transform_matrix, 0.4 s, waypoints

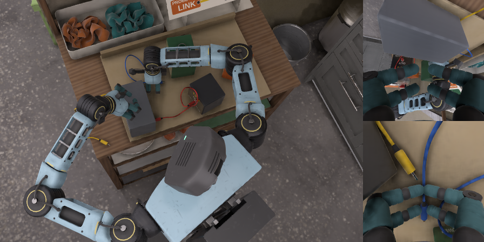R 504 -196 887, 1 0 -100, 79 -61 1, 0, tips 19 -6 109, 19 7 109, -19 12 108, -19 -11 108. L 435 -46 1061, 1 -65 -76, 100 1 0, 12, tips 19 14 109, 19 -14 109, -19 -14 109, -19 14 109. Base. Camera -2 204 2285, 21 -26 -94, -65 -76 7
right matrix: 0.612 0.791 0.005 0.504 0.791 -0.612 -0.003 -0.196 0.001 0.006 -1.000 0.887; gripper: 0.000; thumb: 0.019 -0.006 0.109; index: 0.019 0.007 0.109; middle: -0.019 0.012 0.108; ring: -0.019 -0.011 0.108
left matrix: -0.008 1.000 0.010 0.435 0.764 0.012 -0.645 -0.046 -0.645 0.003 -0.764 1.061; gripper: 0.012; thumb: 0.019 0.014 0.109; index: 0.019 -0.014 0.109; middle: -0.019 -0.014 0.109; ring: -0.019 0.014 0.109
base: 0.000 0.000 0.000

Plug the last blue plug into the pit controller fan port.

right matrix: 0.612 0.791 0.004 0.503 0.791 -0.612 -0.003 -0.197 0.000 0.005 -1.000 0.923; gripper: 0.001; thumb: 0.019 -0.002 0.106; index: 0.019 0.001 0.105; middle: -0.019 0.007 0.105; ring: -0.019 -0.006 0.105
left matrix: -0.008 1.000 0.010 0.435 0.764 0.012 -0.645 -0.046 -0.645 0.003 -0.764 1.062
